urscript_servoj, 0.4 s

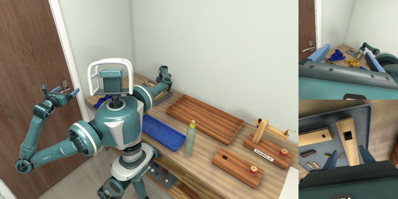R joints 2 77 5 42 -97 91 44, 261 -733 891, 1 16 -99, -100 4 -1, 66. L joints 55 45 2 143 -83 67 25, 303 103 1326, 41 -91 -7, -91 -41 6, 110. Torso joints 418. Base. Camera -627 519 1944, 51 -61 -61, -78 -63 -1
servoj([0.0409, 1.3474, 0.0795, 0.7278, -1.6919, 1.5937, 0.7732]) # right
rq_move(102) # right
servoj([0.9609, 0.7786, 0.0351, 2.4927, -1.4498, 1.1757, 0.4414]) # left
rq_move(0) # left
set_torso([0.418])
set_base([0.000, 0.000, 0.0000])

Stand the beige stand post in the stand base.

servoj([0.1482, 1.3226, 0.0079, 0.6711, -1.7302, 1.6090, 0.7601]) # right
